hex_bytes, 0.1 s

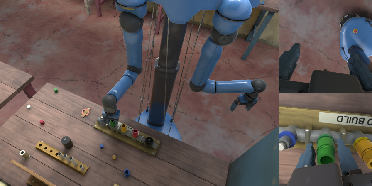R -134 1045 579, 0 100 0, 99 0 -17, 44. L 675 993 666, 0 100 0, -100 0 -8, 94. Base. Camera 1135, 3 79 62, 100 -3 0

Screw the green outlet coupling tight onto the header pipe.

80080180480080258C88C800800800800800800000800800800
